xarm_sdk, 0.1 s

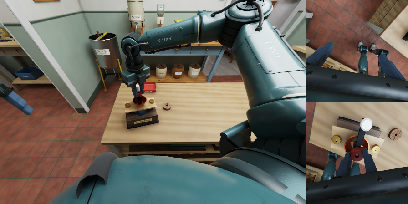R 474 -113 209, 0 0 -100, 31 -95 0, 28. L 421 292 300, 0 0 -100, 0 -100 0, 110. Base. Head -23 46. Camera 104 -31 528, 64 -27 -72, -39 -92 0
right.set_servo_cartesian([473.8, -112.6, 208.8, 179.9, -0.1, 18.3])
right.set_gripper_position(215)
left.set_servo_cartesian([420.8, 292.0, 299.7, -180.0, 0.0, 0.0])
left.set_gripper_position(850)
base.move(0.0, 0.0, 0.0)
head.move(-22.8, 45.8)

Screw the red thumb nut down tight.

right.set_servo_cartesian([473.8, -112.6, 208.8, 179.9, -0.1, -10.2])
right.set_gripper_position(0)
head.move(-22.7, 45.7)
